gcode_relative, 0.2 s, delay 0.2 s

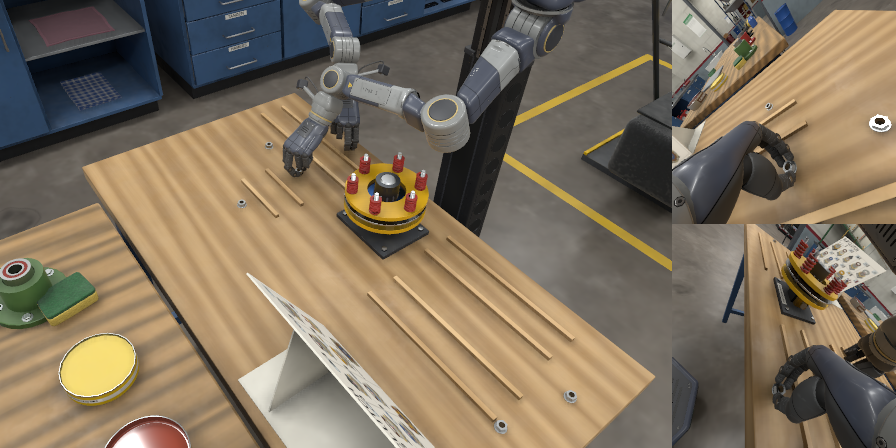R 350 -67 20, 0 0 -100, 55 84 0, 12, tips 15 34 124, 24 62 125, 6 61 125, -10 43 57, -22 41 52. L 525 -50 20, 0 0 -100, -99 -11 0, 11, tips 15 -32 124, 24 -59 126, 6 -58 125, -10 -41 58, -21 -40 53. Base. Camera 1129 872 896, -45 -56 -70, -80 59 4

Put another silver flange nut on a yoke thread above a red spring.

T1 G91 G1 X6.3 Y3.6 Z22.2 A0.1 B0.0 C0.7 S0.0
T2 G91 G1 X3.1 Y17.2 Z22.8 A0.0 B0.0 C-2.6 S0.0
